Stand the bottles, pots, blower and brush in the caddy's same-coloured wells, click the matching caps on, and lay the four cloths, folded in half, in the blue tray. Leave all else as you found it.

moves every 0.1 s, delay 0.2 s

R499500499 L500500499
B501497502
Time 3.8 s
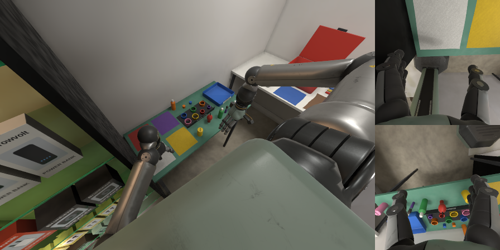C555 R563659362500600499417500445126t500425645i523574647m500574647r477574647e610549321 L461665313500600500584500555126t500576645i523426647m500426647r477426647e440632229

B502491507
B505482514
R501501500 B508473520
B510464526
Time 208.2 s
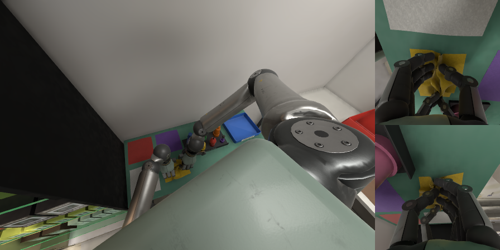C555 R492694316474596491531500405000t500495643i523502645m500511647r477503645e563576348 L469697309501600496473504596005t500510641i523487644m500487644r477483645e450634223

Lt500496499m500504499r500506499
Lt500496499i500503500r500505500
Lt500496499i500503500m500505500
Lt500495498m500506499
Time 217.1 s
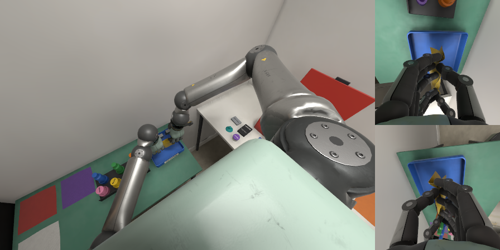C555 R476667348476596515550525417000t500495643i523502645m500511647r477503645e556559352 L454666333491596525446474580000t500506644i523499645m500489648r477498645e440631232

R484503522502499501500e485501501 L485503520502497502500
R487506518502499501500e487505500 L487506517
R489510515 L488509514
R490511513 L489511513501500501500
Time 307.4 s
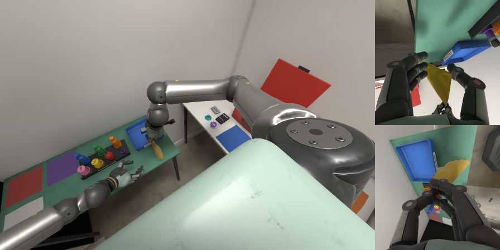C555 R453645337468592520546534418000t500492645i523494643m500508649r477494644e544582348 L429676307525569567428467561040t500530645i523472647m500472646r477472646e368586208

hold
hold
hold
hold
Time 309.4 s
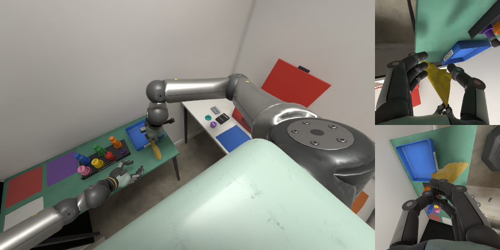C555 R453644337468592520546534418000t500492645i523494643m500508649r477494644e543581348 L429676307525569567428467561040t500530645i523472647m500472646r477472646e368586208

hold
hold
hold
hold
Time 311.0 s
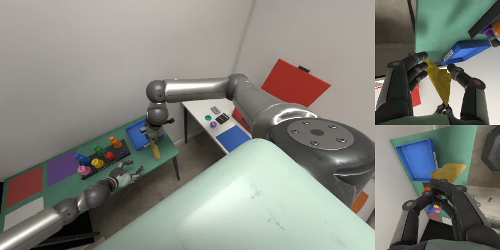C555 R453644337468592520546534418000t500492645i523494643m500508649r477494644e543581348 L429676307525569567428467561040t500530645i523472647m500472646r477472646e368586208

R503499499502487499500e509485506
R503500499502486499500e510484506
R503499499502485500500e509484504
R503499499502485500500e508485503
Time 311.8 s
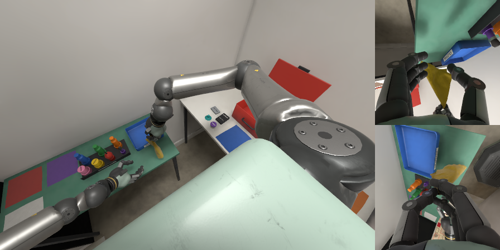C555 R455644336464592512573536442000t500492645i523494643m500508649r477494644e550571351 L429676307525569567428467561040t500530645i523472647m500472646r477472646e367586208

R503500499502485499500
R503500499502485499500
R503499499502485499500
R503499499502486499500
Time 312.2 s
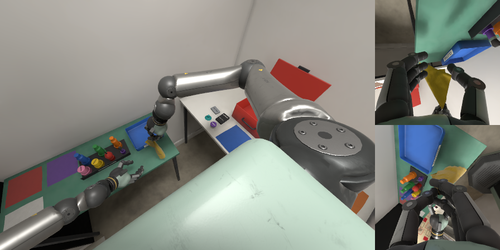C555 R456644336462592506584537461000t500492645i523494643m500508649r477494644e553570351 L429676307525569567428467561040t500530645i523472647m500472646r477472646e367586208

R503499499502486500500
R503499499502485500500
R503499499502486499500
R503499499502486499500
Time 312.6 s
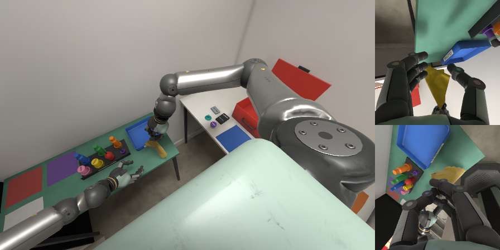C555 R457644335463593501591537482000t500493645i523494643m500508649r477494644e555569351 L429676307525569567428467561040t500530645i523472647m500472646r477472646e368586208

R503499499502485499500
R503499499502485499500
R503499498502486500500
R503499498502486500500
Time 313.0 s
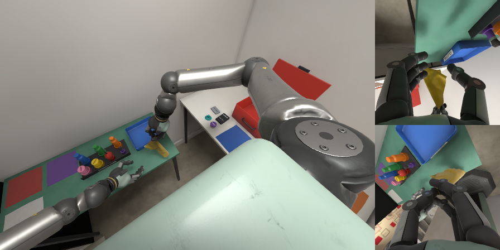C555 R458644335464593495593536503000t500493645i523494643m500508649r477494644e555568351 L429676307525569567428467561040t500530645i523472647m500472646r477472646e367586208

R502499498502487499500
R501499499501491499500
R501500499501494500500
hold
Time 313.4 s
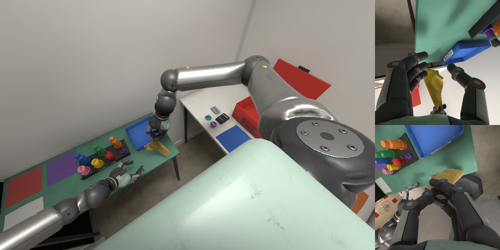C555 R459644335467594491591535524000t500493645i523494643m500508649r477494644e555567352 L429676307525569567428467561040t500530645i523472647m500472646r477472646e367586208

R502499499500499500500
hold
Rt500512494
hold
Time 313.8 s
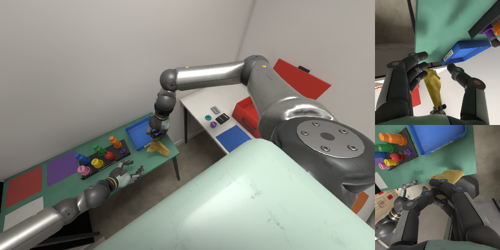C555 R459644335467594489589534529000t500493645i523494643m500508649r477494644e555567352 L429676307525569567428467561040t500530645i523472647m500472646r477472646e367586208

hold
hold
hold
hold
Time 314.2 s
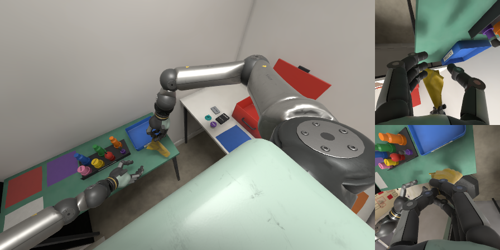C555 R459644335467594489589534529000t500493645i523494643m500508649r477494644e555567352 L429676307525569567428467561040t500530645i523472647m500472646r477472646e367586208

hold
hold
hold
hold
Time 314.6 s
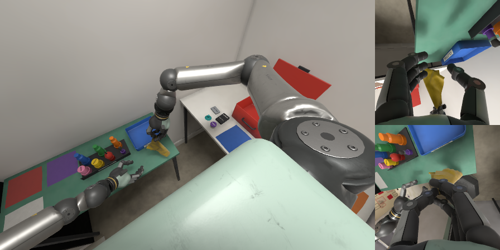C555 R459644335467594489589534529000t500493645i523494643m500508649r477494644e555567352 L429676307525569567428467561040t500530645i523472647m500472646r477472646e367586208

hold
hold
hold
hold
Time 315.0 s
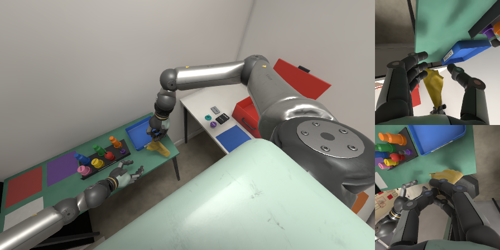C555 R459644335467594489589534529000t500493645i523494643m500508649r477494644e555567352 L429676307525569567428467561040t500530645i523472647m500472646r477472646e367586208

hold
hold
L501497503499504498500i500501500r500501500
L502494508499508496500t500496500i500505500m500504500r500504500
L503491513498511494500r500505500
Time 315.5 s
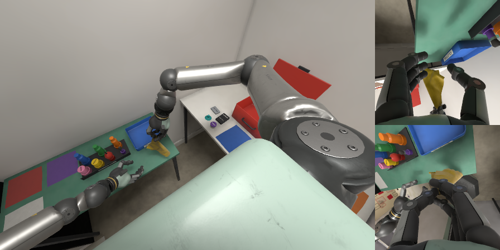C555 R459644335467594489589534529000t500493645i523494643m500508649r477494644e555567352 L429676307526570567428468561040t500530645i523472647m500472646r477472646e367586208

L504490516497513492500t500496500m500504500
L503490517497514492500t500498500i500501500m500501500r500501500
L504490516497514492500t500494499i500503500m500503500r500503500
L504489516497514492500t500499500i500501500m500501500r500501500
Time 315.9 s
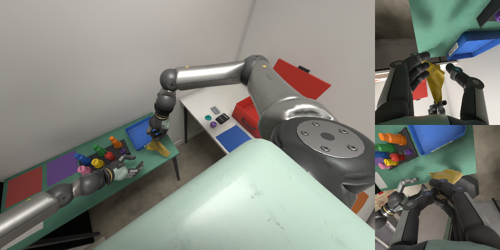C555 R459644335467594489589534529000t500493645i523494643m500508649r477494644e555567352 L430673312541568560435475572033t500527645i523476647m500476646r477476646e367582214

L504489516498514493500t500496500i500503500m500502500r500502500
L504489517498513493500t500501501i500499500m500500501r500499500
L504490516497513492500
L504491516497514492500r500499500
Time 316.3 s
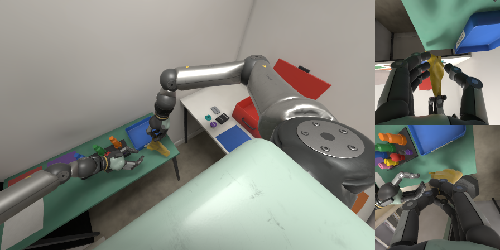C555 R459644335467594489589534529000t500493645i523494643m500508649r477494644e555567352 L432668320562564545452486586028t500523644i523478647m500477646r477478646e368580224

L506493514498513493500
L508496511499509496500m500500499
L509501508499505498500
L510503505
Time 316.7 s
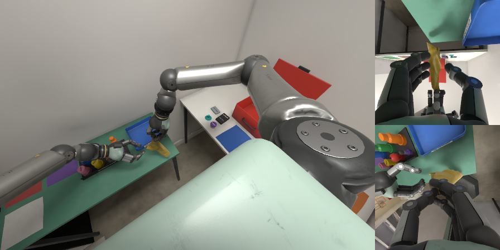C555 R459644334467594489589534529000t500493645i523494643m500508649r477494644e555567351 L435665326576558529468494595029t500524645i523477647m500477647r477477646e373578238

L511505503
L511507503
L511508503
L510507502
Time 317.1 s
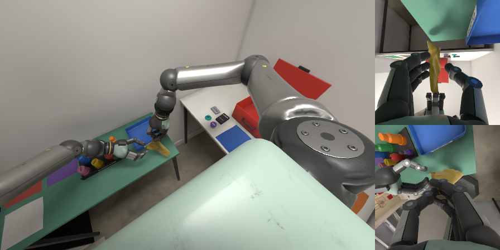C555 R459644334467594489589534529000t500493645i523494643m500508649r477494644e555567352 L439666329578557527471495595029t500524645i523477647m500477646r477477646e376580244

L508505502
L505502501
hold
hold
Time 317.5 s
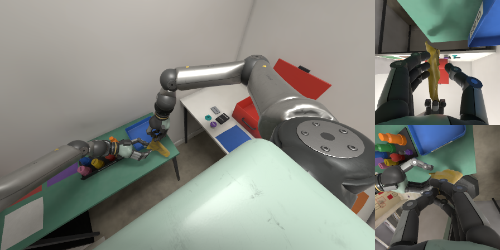C555 R459644334467594489589534529000t500493645i523494643m500508649r477494644e555567351 L443670331577557527471495595029t500524645i523477647m500477646r477477646e379582246

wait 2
L501500500t500497500i500503500m500503500r500503500
Lt500497499i500502500m500501500r500501500
L501500500t500493498i500504499m500503499r500503499
L501500500t500497500i500502500m500501500r500502500
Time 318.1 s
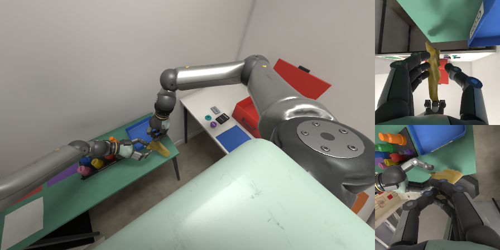C555 R459644334467594489589534529000t500493645i523494643m500508649r477494644e555567352 L443670331577557527470495595029t500524645i523477647m500477646r477477646e379583246

L501500501t500496500i500505500m500504500r500504500
Lt500497501m500503501
Lt500496500i500505500m500504500r500504500
Lt500496500i500505500m500504500r500504500
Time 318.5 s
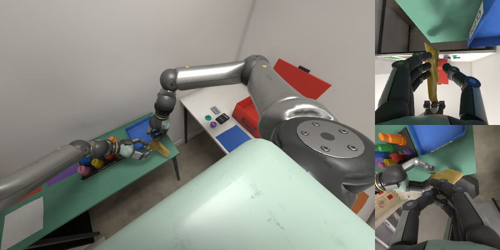C555 R459644334467594489589534529000t500493645i523494643m500508649r477494644e555567352 L443670331577557527471495595022t500520644i523480646m500480646r477479646e380583247

Lt500495500i500505500m500505500r500504500
Li500504500r500504500
Lm500504500r500504500
Lm500501500r500501500
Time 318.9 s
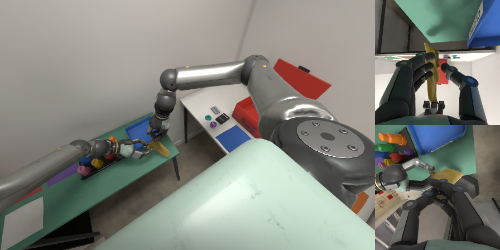C555 R459644334467594489589534529000t500493645i523494643m500508649r477494644e555567352 L443670332577557527471495595013t500515645i523486647m500484646r477484646e380583247

Lt500495498i500503499m500502499r500502499
Lt500498500i500502500m500502500r500502500
Lt500496500i500505500m500504500r500504500
Lt500497501r500503501
Li500505500m500504500r500504500
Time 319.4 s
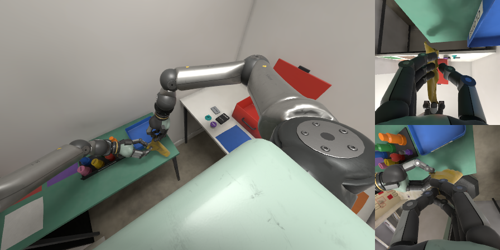C555 R459644334467594489589534529000t500493645i523494643m500508649r477494644e555567352 L443670332577557527471495595005t500511644i523490646m500488646r477488646e380583247

Lt500496500i500504500m500504500r500504500
Lt500495500i500505500m500504500r500505500
Li500505500m500505500r500504500
Lt500494500m500506500r500505500
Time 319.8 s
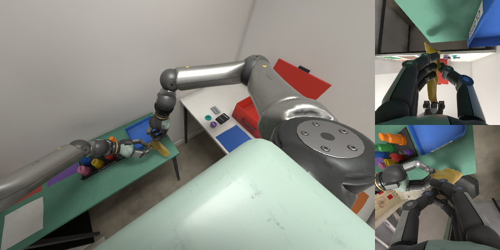C555 R459644334467594489589534529000t500493645i523494643m500508649r477494644e555567352 L443670332577557527471495595000t500508645i523495647m500491647r477492646e380583247

Lt500494499m500507499r500505500
Lt500496498m500504498r500501500
Lt500490495i500504498m500508496r500503498
Lt500485492i500506497m500511495r500505497
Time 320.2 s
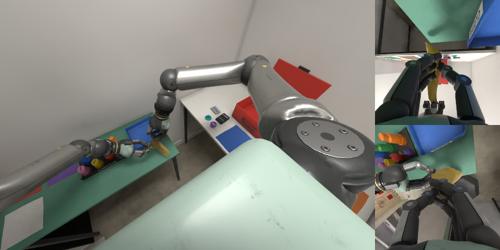C555 R459644334467594489589534529000t500493645i523494643m500508649r477494644e555567352 L443670332577557527471495595000t500508647i523499647m500491649r477497647e380583247

Lt500483492i500507497m500512495r500506497
hold
Lm500513495
Li500501500
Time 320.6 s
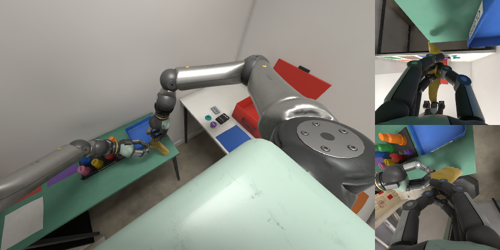C555 R459644334467594489589534529000t500493645i523494643m500508649r477494644e555567352 L443670332577557527471495595000t500505645i523505644m500490648r477502644e380583247

hold
Lr500501500
hold
hold
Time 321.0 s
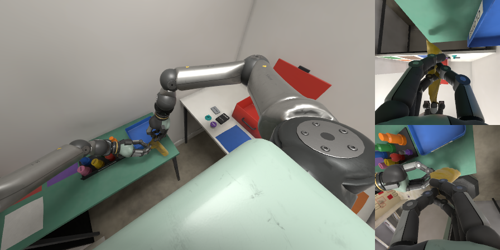C555 R459644334467594489589534529000t500493645i523494643m500508649r477494644e555567352 L443670332577557527471495595000t500503645i523507644m500489649r477503644e380583247

hold
hold
hold
hold
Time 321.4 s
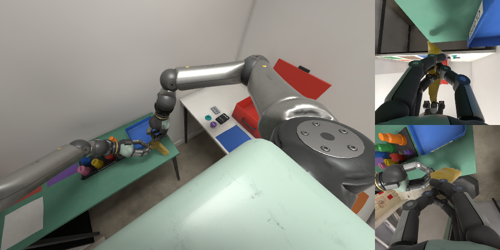C555 R459644334467594489589534529000t500493645i523494643m500508649r477494644e555567352 L443670332577557527471495595000t500503645i523507644m500489649r477503644e380583247

hold
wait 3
R500500500500502500500 L500498499500499501500
R500500500500504500500 L499497498500498502500
R501500500499507500500 L498496498500497504500
